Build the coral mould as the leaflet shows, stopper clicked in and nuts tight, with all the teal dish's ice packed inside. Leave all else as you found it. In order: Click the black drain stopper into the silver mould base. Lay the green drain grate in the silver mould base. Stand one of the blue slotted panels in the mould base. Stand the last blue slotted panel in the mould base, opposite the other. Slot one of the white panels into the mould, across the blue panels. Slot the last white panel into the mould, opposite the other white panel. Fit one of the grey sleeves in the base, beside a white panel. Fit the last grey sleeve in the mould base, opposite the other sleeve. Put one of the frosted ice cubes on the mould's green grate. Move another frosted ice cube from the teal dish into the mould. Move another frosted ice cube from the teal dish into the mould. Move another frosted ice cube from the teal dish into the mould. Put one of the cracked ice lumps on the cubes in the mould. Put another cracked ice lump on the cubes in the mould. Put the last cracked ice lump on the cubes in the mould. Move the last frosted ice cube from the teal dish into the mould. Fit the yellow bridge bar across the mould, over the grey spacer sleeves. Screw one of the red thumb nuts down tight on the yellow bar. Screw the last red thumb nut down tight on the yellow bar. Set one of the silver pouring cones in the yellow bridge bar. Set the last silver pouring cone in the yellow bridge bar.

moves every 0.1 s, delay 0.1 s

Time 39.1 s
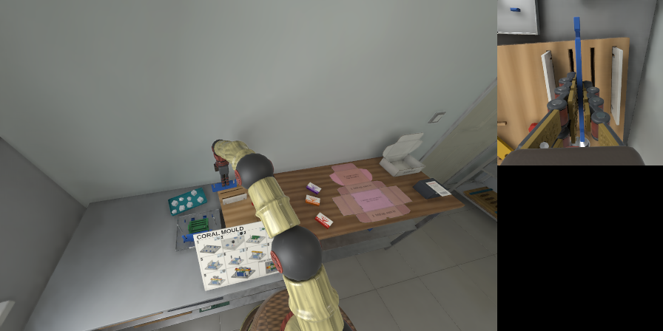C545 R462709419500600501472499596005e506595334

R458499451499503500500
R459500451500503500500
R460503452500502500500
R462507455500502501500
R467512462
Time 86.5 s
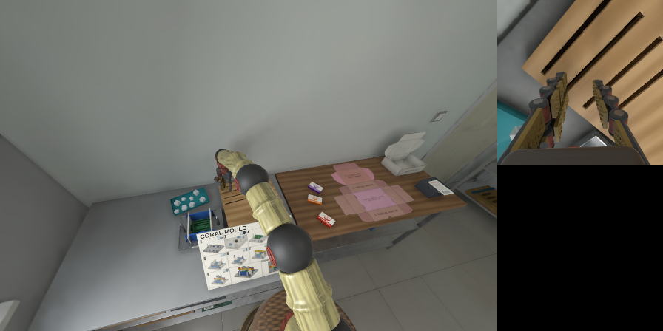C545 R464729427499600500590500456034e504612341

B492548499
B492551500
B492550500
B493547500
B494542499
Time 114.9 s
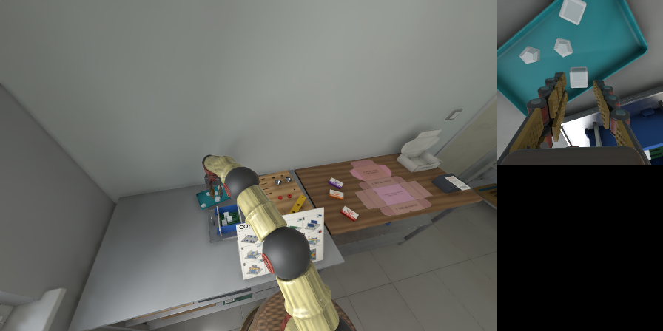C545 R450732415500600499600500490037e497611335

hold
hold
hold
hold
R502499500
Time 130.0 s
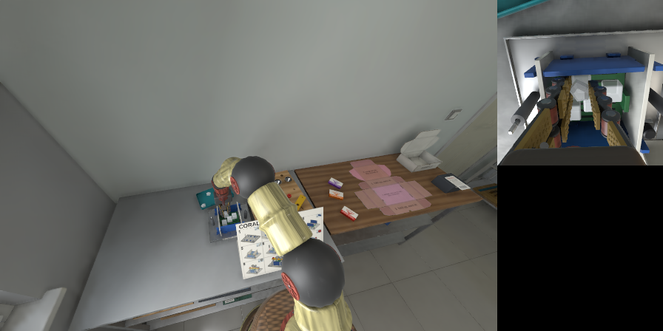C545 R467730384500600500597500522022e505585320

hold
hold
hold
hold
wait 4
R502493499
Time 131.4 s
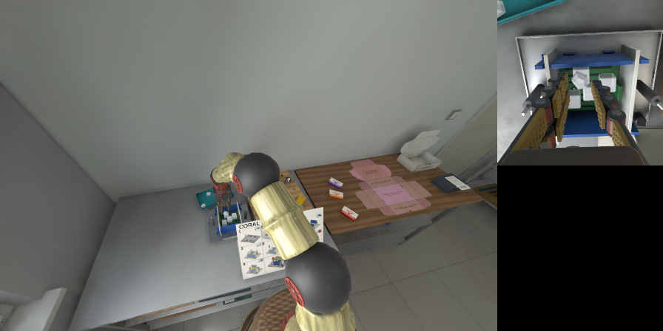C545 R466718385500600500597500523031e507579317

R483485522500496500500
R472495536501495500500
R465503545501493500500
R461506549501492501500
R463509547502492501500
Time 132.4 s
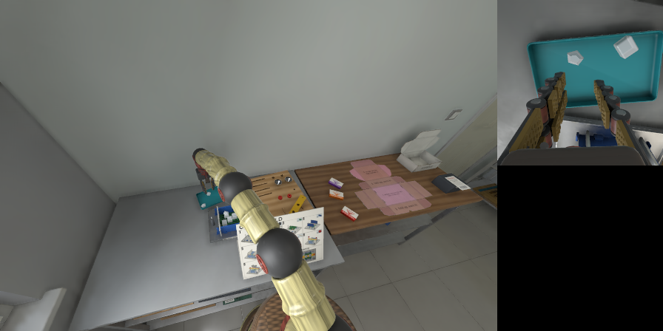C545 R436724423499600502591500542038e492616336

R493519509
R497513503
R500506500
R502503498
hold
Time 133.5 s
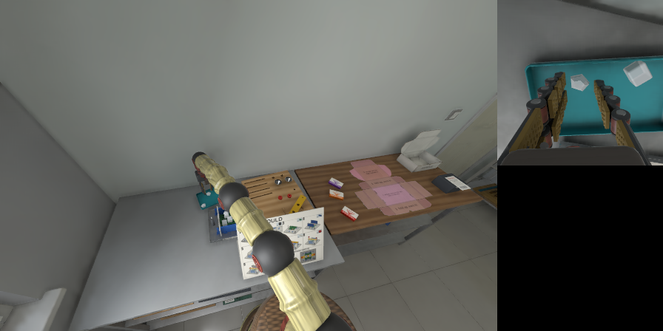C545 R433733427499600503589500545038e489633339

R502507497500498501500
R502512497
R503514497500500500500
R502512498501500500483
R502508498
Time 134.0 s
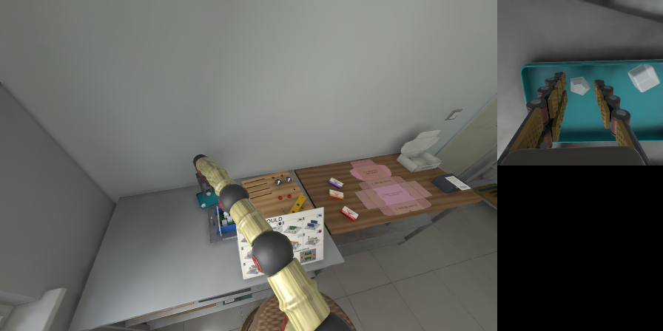C545 R433738427498600503588500547038e489637339

R502503497
R502499497
R502498497
hold
hold
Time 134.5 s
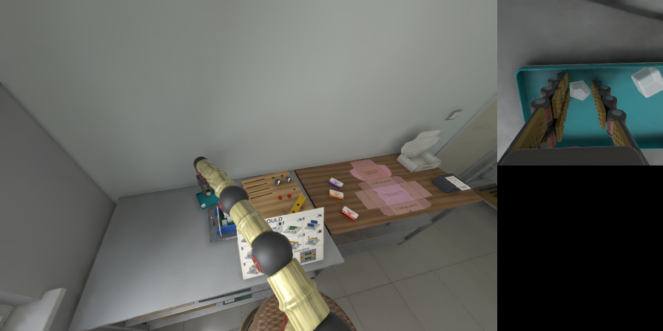C545 R433741427498600503588500547029e489638339

hold
R502498497500500500492
hold
hold
R502494498
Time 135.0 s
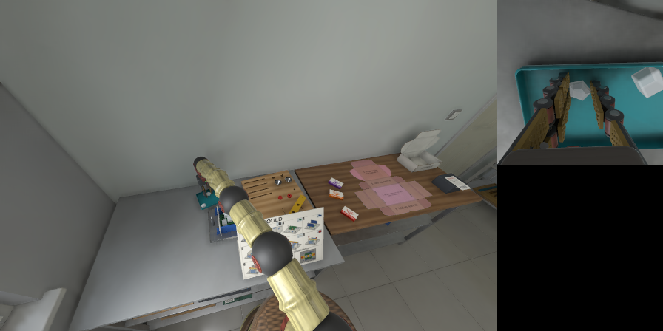C545 R433741427498600503588500547027e489639339

R502488498
R502474498
R504462496500501500500
R508453492500506500500
R513453487499512500500
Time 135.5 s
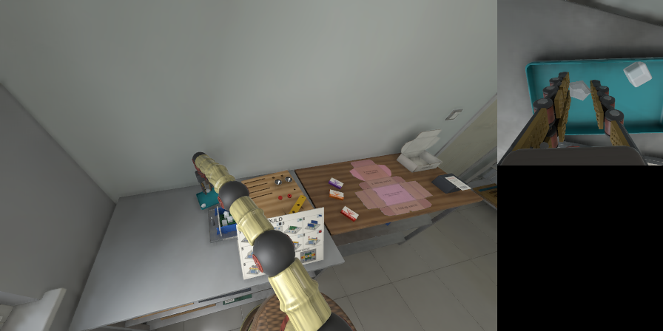C545 R434730426498600504589500546027e489631338

R520463480499521500500
R526475475498528500500
R531485470498533500500
R537491466498540501500
R541497461498545500500
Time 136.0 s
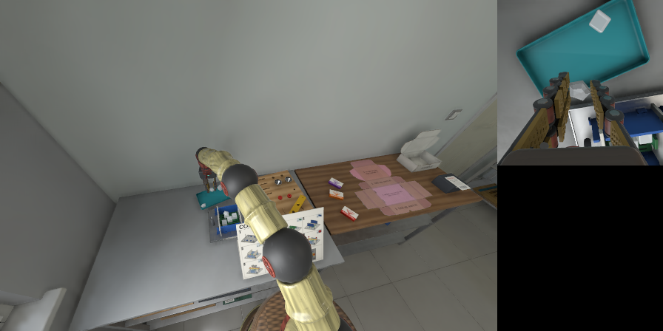C545 R445716415499600503600501500027e496603332

R542498459498546500500
R542499459498546500500
R542500460498546500500
R540501462498544499500
R536502466498540499500
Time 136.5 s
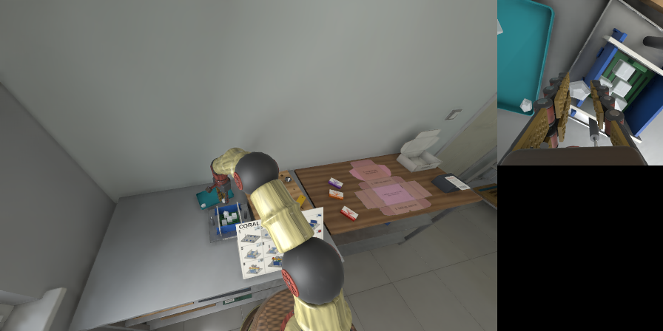C545 R467716395499600502566502425027e507582321

R529503472498533499500
R521503479499524499500
R514502486499515499500
R508501492500508500500
R505500496500504500500
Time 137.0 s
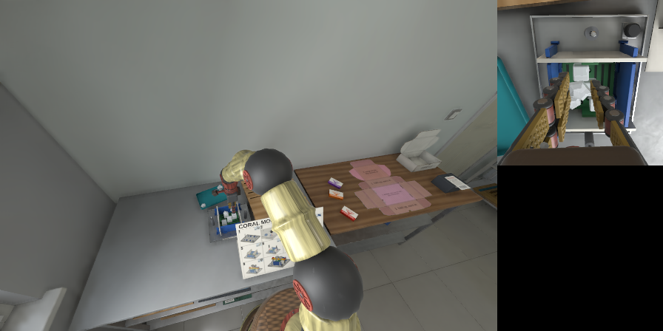C544 R478719383500600500524500403027e513575316

hold
hold
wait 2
R501502499
R501506499
R501513499
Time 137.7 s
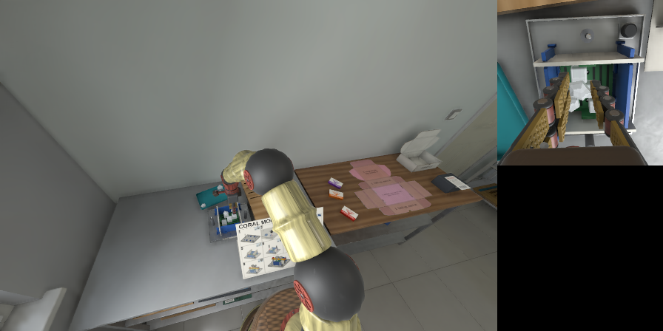C544 R479720383500600500522500403027e513576316

R501516500
R501517499
R501514499
R502510498
R502506499
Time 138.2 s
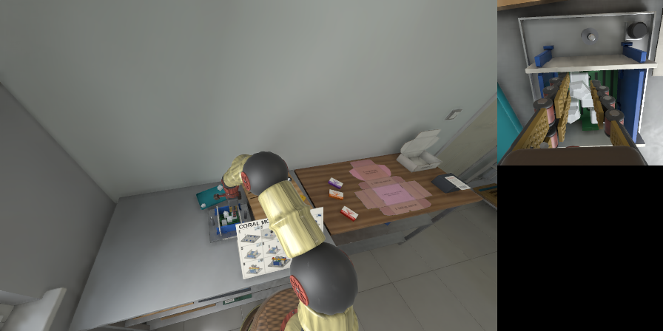C545 R479728383500600500522500403027e511580319

R501501499
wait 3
R501498499500500500510
R501498499500500500507
R501497499
hold
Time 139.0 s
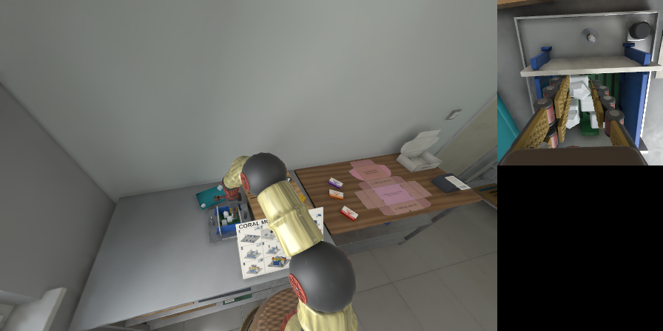C545 R479730383500600500522500403027e511582319

hold
hold
hold
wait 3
R501493499
R501487499
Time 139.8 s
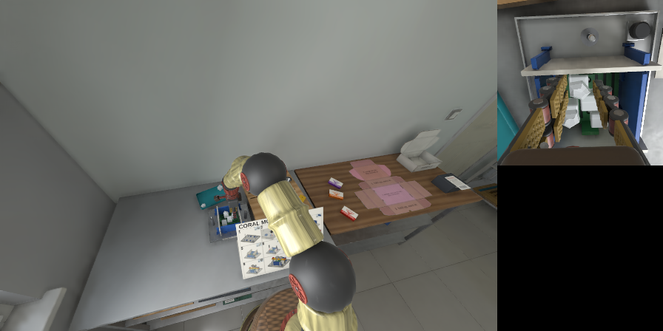C545 R479730383500600500522500403034e511581319

R501476500
R500469500
R492472504
R482482508
R467492517499501500500
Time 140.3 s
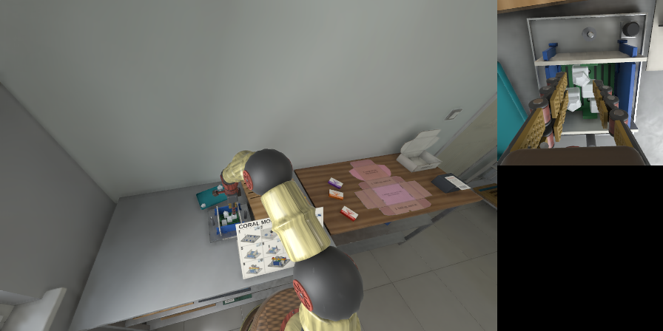C544 R477718384500600501522501403034e512576316

R454497524500502500500
R445499529500502500500
R442500529500502501500
R443503529501502501500
R447506527501502501500
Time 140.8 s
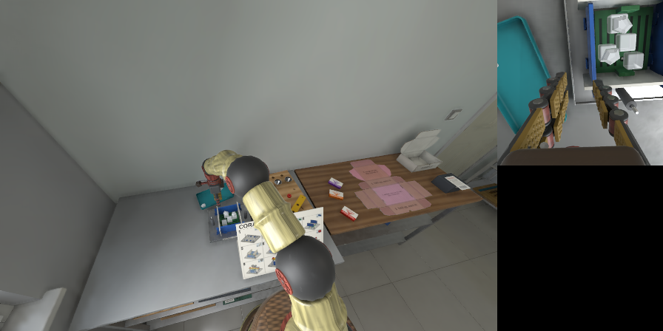C545 R450717398501600499519499402034e497592324

R454510523501502501500
R462514519
R473516513
R484515509501501501500
R492511504
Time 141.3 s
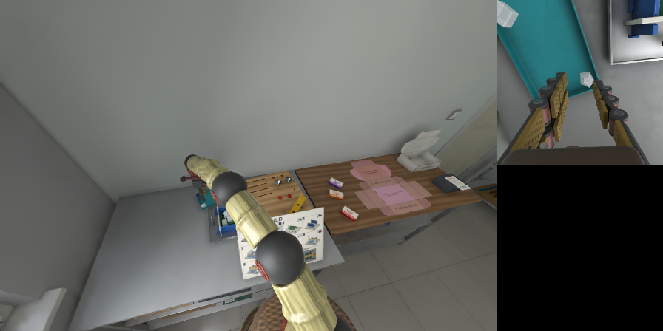C545 R430724408501600499517499401034e487611330

R497507501
R500503500
R501501499
hold
hold
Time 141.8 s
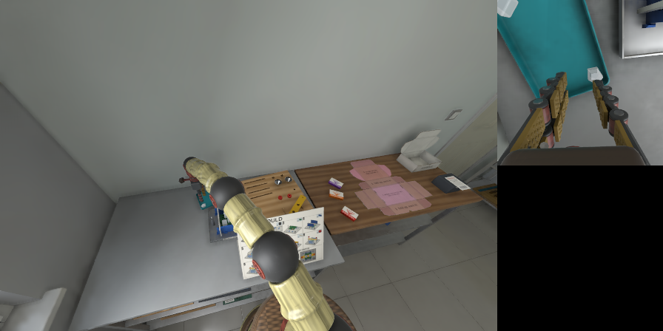C545 R427728410500600500516500401034e485616331

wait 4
R502497499
hold
hold
hold
R502500498
R502503499
R502507499
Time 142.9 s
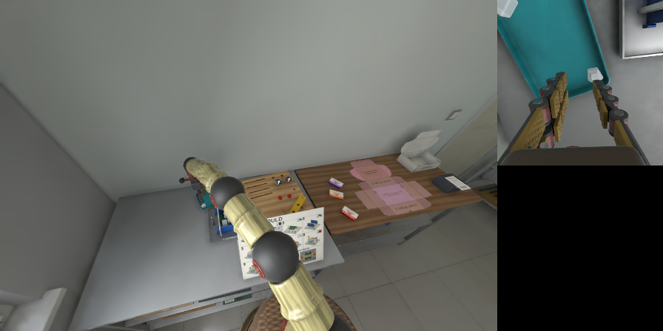C545 R427729410500600500516500401034e486616331

R502510499
R502513498
R501512498
R501508499
R501504499
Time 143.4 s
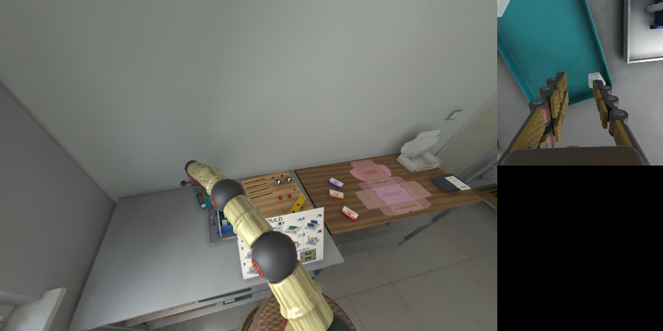C545 R428735410500600500516500401034e485621332

R501500500
R500500502
R498500506
R496500508
R496500509
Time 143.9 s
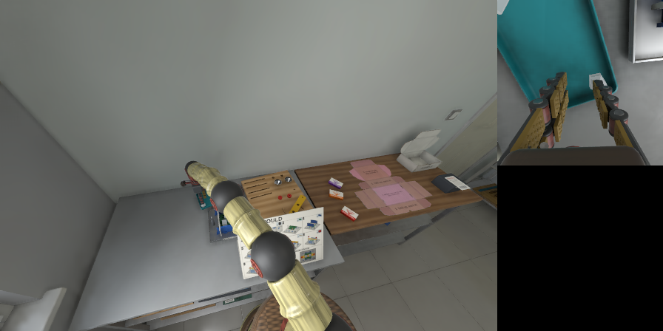C545 R426737412500600500516500401034e484624333

R496500508
R498500506
R499499503
R501497501
R502495499
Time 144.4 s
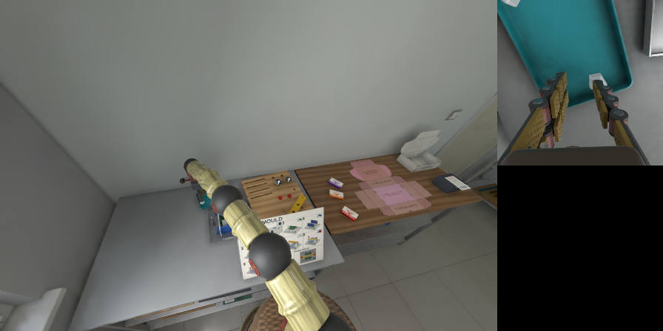C545 R424736416500600499516499401034e484632335

R502495498
hold
hold
hold
R502493498
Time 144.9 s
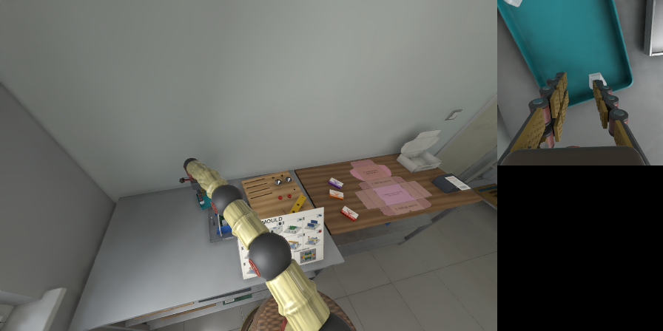C545 R424736416500600500516500401034e484631335

R502489496
R504488490500499500500e500497498
R507491484e501491495
R507494483500499500500e501492495
R505496487e500499498
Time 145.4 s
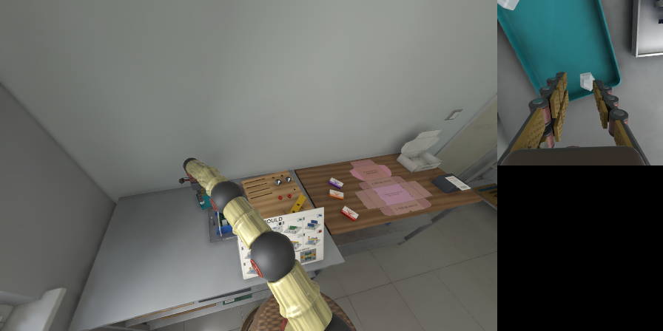C545 R426732412500600500517500401034e484624333

R503499493500499500500e499507501
R503499497e498510502
R502498499e498512504
Re498512504
hold
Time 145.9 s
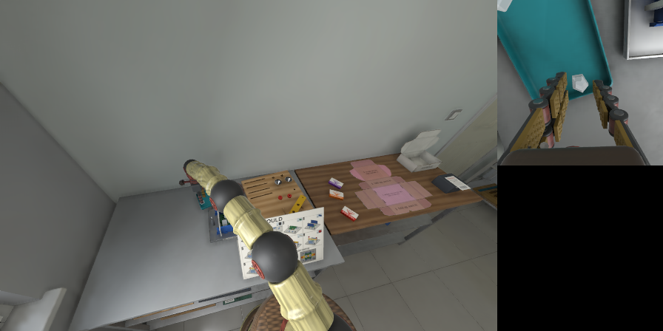C545 R426732410500600500518500402034e485620331

hold
R501499498
R501502498
R501507499
R501511499
R502513499
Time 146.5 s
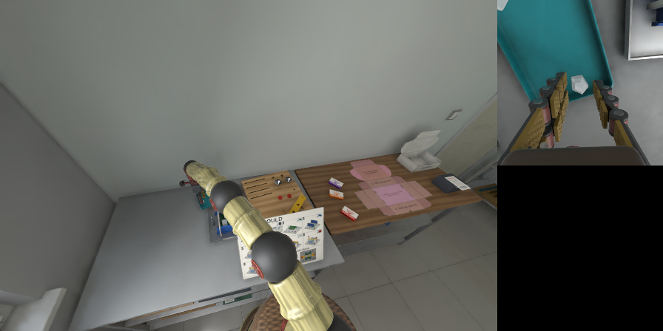C545 R426736410500600500518500402034e484623332

R502513498500499501483
R502509498
R501504499500500500500
hold
hold
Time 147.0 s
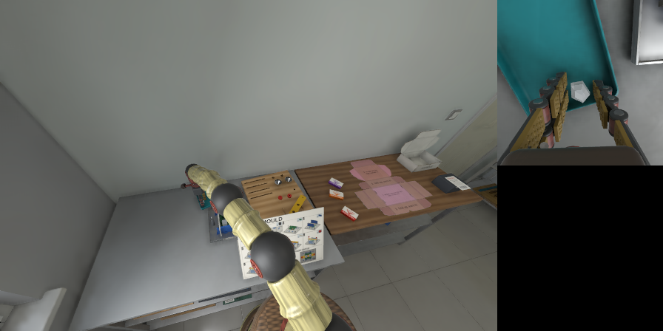C545 R426741410500600500518500402034e484626332

hold
hold
hold
hold
R502494498501500500492
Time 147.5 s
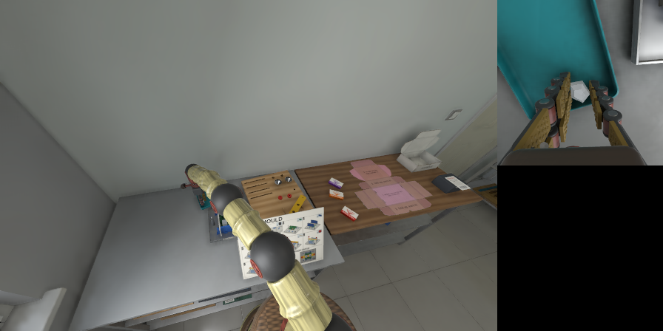C545 R426741410500600500519500402024e484627332

R502487498
R502473498
R503461497
R508453493
R516454485499500500500
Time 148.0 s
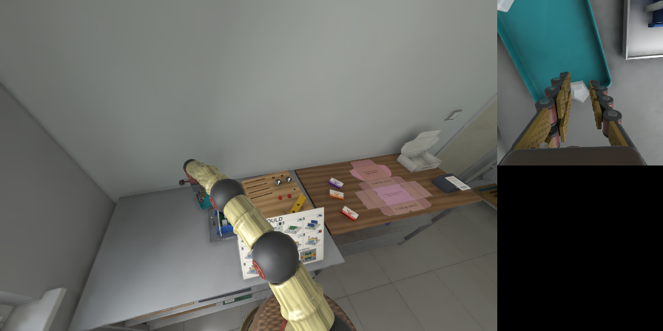C545 R427729409500600501519501402024e485618330

R526464476499499500500
R535475468
R543487461499499500500
R548494457
R549499455499499499500
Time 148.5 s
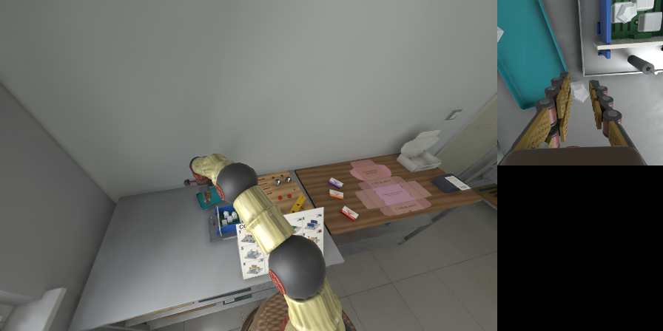C545 R443716394499600501520501402024e495592321

R547500457499498499500
R541501463
R534503469499499499500
R525503478
R517503485
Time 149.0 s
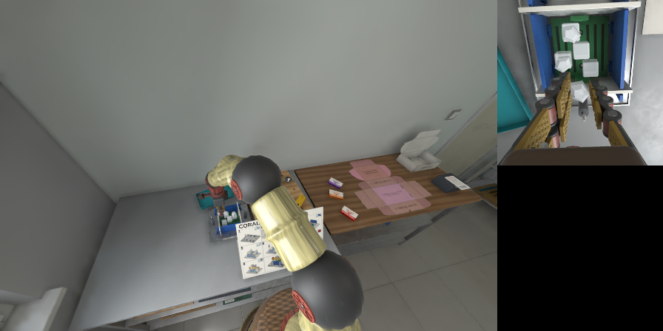C544 R464717376499600500522500403024e506576311

R509502491
R505502495
hold
R502499498
hold
